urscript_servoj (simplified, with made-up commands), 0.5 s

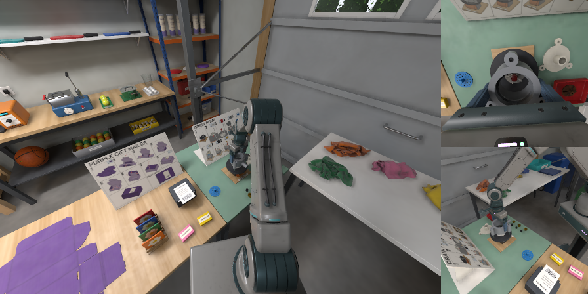R joints 10 45 2 92 -2 44 -35, 613 -89 144, -1 0 -100, 47 -88 0, 95. Torso joints 604. Base. Camera 5 135 822, 72 -13 -68, -18 -98 0
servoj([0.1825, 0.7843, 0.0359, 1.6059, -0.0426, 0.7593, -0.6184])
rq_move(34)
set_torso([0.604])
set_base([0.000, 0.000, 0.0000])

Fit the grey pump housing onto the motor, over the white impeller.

servoj([0.1815, 0.8528, 0.0337, 1.6081, -0.0467, 0.6869, -0.6155])
rq_move(57)
set_base([0.000, 0.000, 0.0001])
